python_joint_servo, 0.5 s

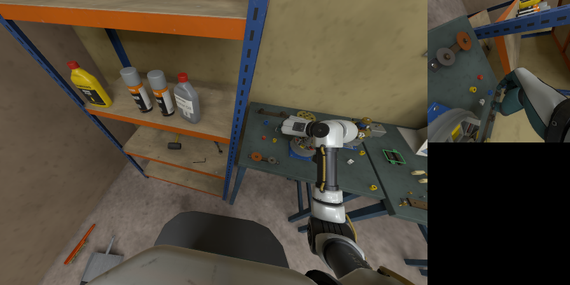R joints 23 21 108 50 -80 -78, 570 -247 110, 63 -10 -77, 19 98 3, 17, tips 15 24 124, 15 69 125, 6 44 74, -10 41 66, -21 39 60. Torso joints 360. Base. Head 9 51. Camera 80 7 604, 60 10 -79, 15 -99 -1
arm.servo_j([0.404, 0.366, 1.882, 0.874, -1.396, -1.356])
arm.gripper.move(0.017)
arm.move_thumb(0.015, 0.024, 0.124)
arm.move_index(0.015, 0.069, 0.125)
arm.move_middle(0.006, 0.044, 0.074)
arm.move_ring(-0.010, 0.041, 0.066)
arm.move_little(-0.021, 0.039, 0.060)
torso.move(0.360)
base.move(0.000, 0.000, 0.000)
head.move(0.154, 0.885)

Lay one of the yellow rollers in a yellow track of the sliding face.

arm.servo_j([0.348, 0.276, 1.722, 0.848, -1.204, -1.653])
arm.move_thumb(0.015, 0.025, 0.124)
